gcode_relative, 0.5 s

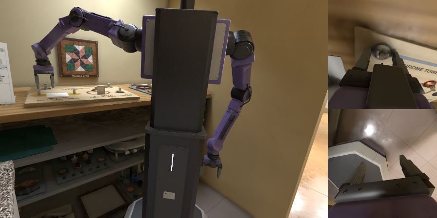R 200 -240 421, 0 0 -100, 0 -100 0, 94. L 205 805 891, 0 0 -100, 71 -71 0, 64. Base. Camera -750 -1 1082, 96 8 -27, 10 -99 7

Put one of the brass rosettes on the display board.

T2 G91 G1 X37.7 Y-79.9 Z36.3
